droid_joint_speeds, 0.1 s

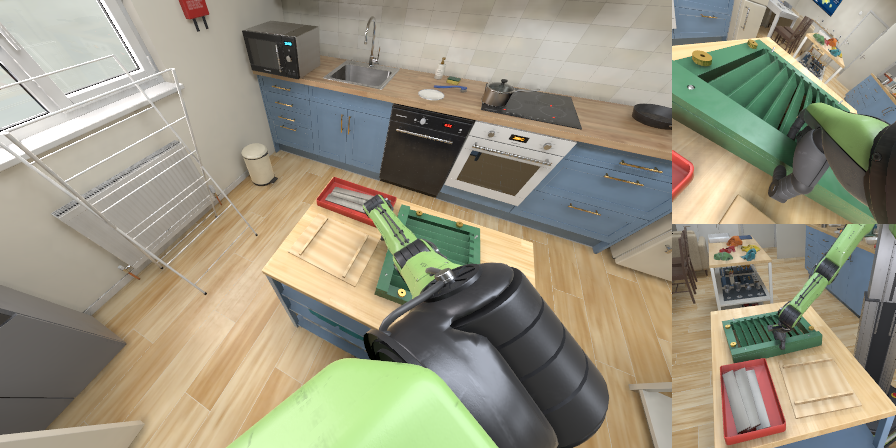R joints 22 30 48 -98 128, 378 -516 44, 1 1 -100, -83 -55 -1, 29, tips 17 16 107, 17 77 107, 6 45 65, -11 43 57. Torso joints 903. Base. Head -35 52. Camera 111 -43 802, 51 -35 -79, -57 -82 0

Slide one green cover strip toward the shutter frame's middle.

[-0.01, 0.00, 0.02, -0.01, 0.00, 0.76, 0.001, 0.027, 0.002, 0.004, -0.029, 0.000, 0.000, 0.003, 0.023, 0.000, -0.006, 0.023, 0.000, 0.000, 0.000, 0.00, 0.00, 0.00]
